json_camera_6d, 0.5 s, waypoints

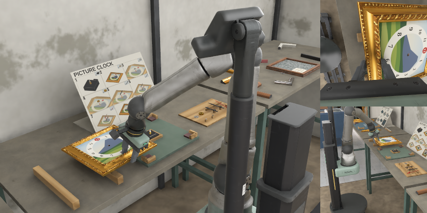R -112 175 1252, -21 76 61, -69 -56 46, 39. Base. Camera 764, -3 -91 -42
{"arm": {"position": [-0.112, 0.175, 1.252], "rotation": [-0.691, 0.330, -0.644, -0.693, -0.557, 0.458], "gripper": 0.039}, "base": [0.000, 0.000, 0.000]}

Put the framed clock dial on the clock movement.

{"arm": {"position": [-0.012, 0.125, 1.351], "rotation": [-0.718, 0.321, -0.618, -0.666, -0.575, 0.475], "gripper": 0.029}, "base": [0.000, 0.000, 0.000]}
